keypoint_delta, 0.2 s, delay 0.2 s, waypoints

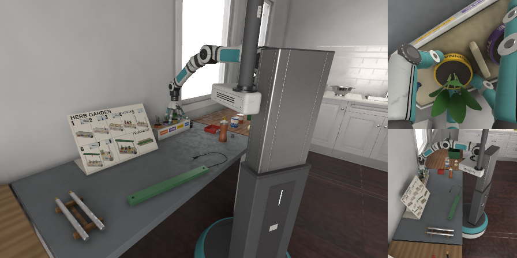R -133 454 1427, 0 100 0, -85 0 53, 51, tips 0 -33 146, 100 -33 140, 20 28 147, -19 27 147, -92 -30 144. Base. Camera 547, 1 35 94, 100 -4 0

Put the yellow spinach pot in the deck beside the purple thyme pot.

R500502500489500507513501491t500510496i500500500m494494497r504491497l502500500 B500500500
